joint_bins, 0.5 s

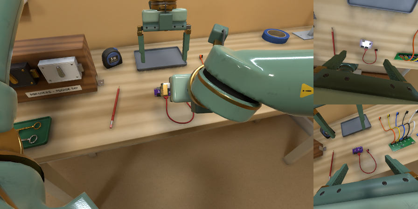R joints 131 -3 -103 105 -136 64 -115, 492 183 115, 51 49 -70, 69 -72 0, 110. L joints -35 134 49 84 163 -104 102, 560 311 123, -18 -19 -97, 70 -71 0, 110. Torso joints 155. Camera 217 51 384, 52 44 -73, 64 -77 0

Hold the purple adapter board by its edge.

129 128 129 128 129 128 128 255 103 119 131 148 92 166 120 157 127
